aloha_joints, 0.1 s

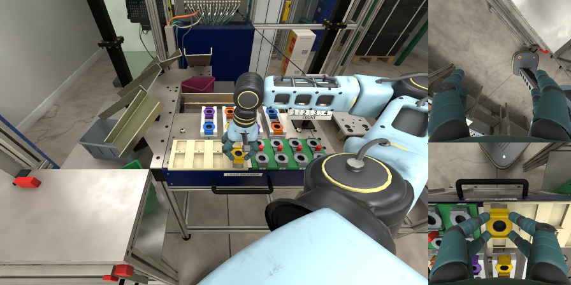R joints 69 98 -74 134 89 -85 -11, 325 -351 58, 0 0 -100, 66 75 0, 28, tips 19 -22 130, 19 22 130, -19 22 130, -19 -22 130. L joints 8 145 2 70 -39 115 -102, 328 464 448, 0 0 -100, 0 -100 0, 112, tips 19 66 131, 19 -66 131, -19 -66 131, -19 66 131. Torso joints 707. Base. Head -42 48. Camera 110 -53 506, 50 -45 -74, -67 -74 0
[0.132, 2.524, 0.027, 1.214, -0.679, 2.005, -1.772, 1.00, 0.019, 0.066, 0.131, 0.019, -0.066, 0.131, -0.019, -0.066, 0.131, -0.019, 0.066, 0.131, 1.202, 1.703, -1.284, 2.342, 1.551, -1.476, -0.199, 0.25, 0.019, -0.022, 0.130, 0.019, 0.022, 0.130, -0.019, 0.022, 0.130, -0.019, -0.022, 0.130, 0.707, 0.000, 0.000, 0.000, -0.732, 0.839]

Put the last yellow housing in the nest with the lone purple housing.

[0.131, 2.525, 0.028, 1.213, -0.678, 2.005, -1.772, 1.00, 0.019, 0.066, 0.131, 0.019, -0.066, 0.131, -0.019, -0.066, 0.131, -0.019, 0.066, 0.131, 1.243, 1.701, -1.224, 2.278, 1.620, -1.558, -0.261, 0.11, 0.019, -0.017, 0.129, 0.019, 0.013, 0.128, -0.019, 0.012, 0.128, -0.019, -0.012, 0.128, 0.707, 0.000, 0.000, 0.000, -0.730, 0.838]
